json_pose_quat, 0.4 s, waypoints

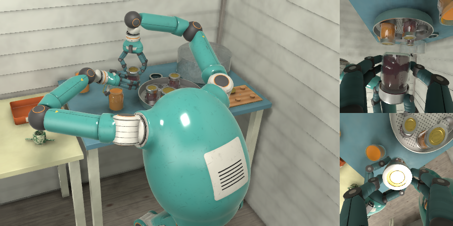R 449 -47 250, 1 0 -100, -77 -63 0, 54, tips 0 -35 145, 12 36 146, -12 36 146. L 451 -46 192, -9 -93 -35, 100 -10 0, 53, tips 0 35 145, 12 -36 146, -12 -35 146. Base. Camera -838 854 1058, 62 -55 -55, -64 -77 5
{"right": {"position": [0.449, -0.047, 0.250], "rotation": [0.000, 0.904, -0.428, 0.004], "gripper": 0.054, "thumb": [0.000, -0.035, 0.145], "index": [0.012, 0.036, 0.146], "middle": [-0.012, 0.036, 0.146]}, "left": {"position": [0.451, -0.046, 0.192], "rotation": [0.382, 0.608, 0.552, -0.424], "gripper": 0.053, "thumb": [0.000, 0.035, 0.145], "index": [0.012, -0.036, 0.146], "middle": [-0.012, -0.035, 0.146]}, "base": [0.000, 0.000, 0.000]}

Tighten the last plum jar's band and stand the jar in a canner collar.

{"right": {"position": [0.449, -0.048, 0.250], "rotation": [0.001, 0.903, -0.429, 0.004], "gripper": 0.039, "thumb": [0.000, 0.000, 0.132], "index": [0.012, 0.006, 0.138], "middle": [-0.012, 0.008, 0.139]}, "left": {"position": [0.451, -0.047, 0.192], "rotation": [0.385, 0.605, 0.553, -0.424], "gripper": 0.039, "thumb": [0.000, -0.001, 0.132], "index": [0.012, -0.006, 0.138], "middle": [-0.012, -0.006, 0.138]}, "base": [-0.010, 0.019, -0.087]}
